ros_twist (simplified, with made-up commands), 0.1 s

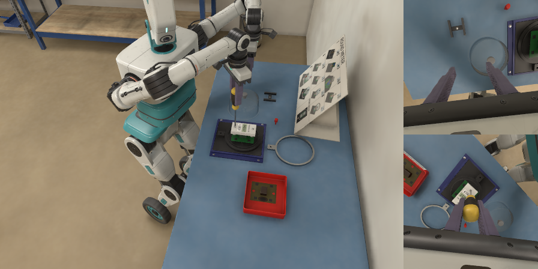R 395 13 239, 0 0 -100, -84 55 0, 29. L 321 270 181, 0 0 -100, 38 -92 0, 73. Base. Camera 829 -788 1057, -40 53 -75, 82 56 -5

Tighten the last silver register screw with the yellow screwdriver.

right_twist: {linear: {x: 0.006, y: -0.002, z: -0.001}, angular: {x: 0.00, y: 0.00, z: 2.11}}
right_gripper: {position: 0.000}
left_twist: {linear: {x: 0.000, y: 0.000, z: 0.000}, angular: {x: 0.00, y: 0.00, z: 0.00}}
left_gripper: {position: 0.073}
cmd_vel: {linear: {x: 0.000, y: 0.000}, angular: {z: 0.00}}
